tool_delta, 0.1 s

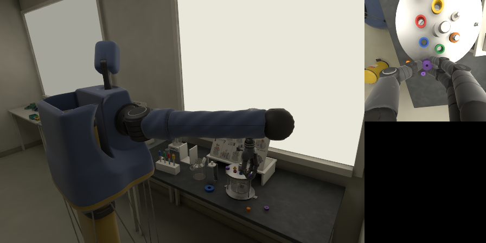R 347 773 1216, 1 100 0, 78 0 62, 11, tips 0 -17 175, 15 18 177, -15 16 178. Base. Camera 954, -2 33 95, 100 6 0

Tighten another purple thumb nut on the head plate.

R501500500501501502489t500517492i500487495m500485494 B500500500
